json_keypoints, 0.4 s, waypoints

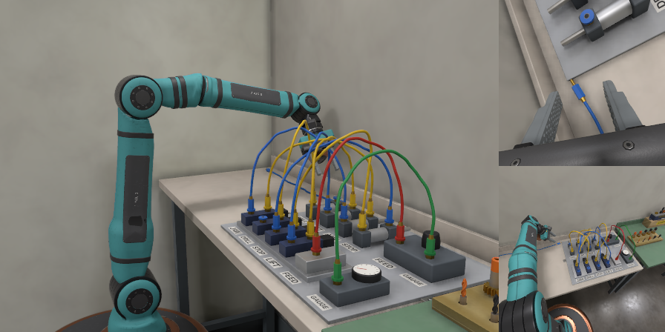R 668 141 118, 28 -48 -83, -96 -20 -21, 50. Camera 444 -1340 453, -2 98 -21, 100 1 -2
{"arm": {"points": [634.5, 198.8, 217.9, 701.7, 147.8, 125.7, 634.7, 134.0, 111.0]}}

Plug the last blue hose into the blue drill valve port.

{"arm": {"points": [665.5, 206.9, 180.3, 726.7, 176.1, 75.8, 667.5, 139.0, 75.4]}}
